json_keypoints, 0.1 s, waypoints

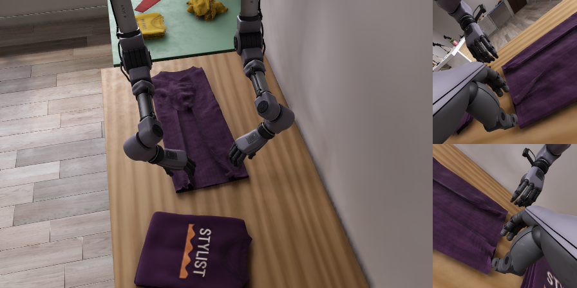R 427 -99 97, 0 10 -99, -3 99 10, 45, tips 15 17 124, 23 77 125, 5 77 125, -13 77 122, -35 78 110. L 407 132 97, 2 -10 -99, -12 99 -10, 45, tips 15 -17 124, 23 -77 125, 5 -77 125, -13 -77 121, -34 -77 109. Base. Camera 1423 -153 1370, -65 12 -75, 19 98 0
{"right": {"points": [427.1, -112.0, 216.7, 427.9, -131.8, 94.0, 425.9, -67.1, 100.8], "thumb": [15.3, 17.0, 124.2], "index": [23.2, 77.2, 125.1], "middle": [5.0, 76.9, 125.3], "ring": [-13.4, 76.7, 121.8], "little": [-34.6, 78.3, 109.7]}, "left": {"points": [405.1, 143.9, 216.3, 403.4, 164.0, 93.6, 411.4, 100.0, 100.2], "thumb": [15.0, -17.0, 124.4], "index": [23.2, -76.8, 125.4], "middle": [5.0, -76.7, 125.0], "ring": [-13.5, -76.9, 121.4], "little": [-34.4, -77.0, 109.3]}, "base": [0.0, 0.0, 0.000]}

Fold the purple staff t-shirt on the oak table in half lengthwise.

{"right": {"points": [426.9, -112.9, 208.7, 427.5, -129.4, 86.3, 425.7, -71.3, 92.5], "thumb": [15.3, 20.3, 124.2], "index": [23.3, 74.8, 125.0], "middle": [5.0, 73.6, 125.3], "ring": [-13.5, 73.4, 121.7], "little": [-34.6, 76.2, 109.7]}, "left": {"points": [404.3, 142.0, 208.3, 403.1, 157.4, 86.1, 410.6, 102.8, 91.7], "thumb": [16.0, -27.0, 123.4], "index": [23.2, -71.8, 125.4], "middle": [5.0, -74.7, 125.0], "ring": [-13.5, -73.4, 121.3], "little": [-33.5, -73.9, 109.3]}, "base": [-0.3, -0.7, 0.000]}
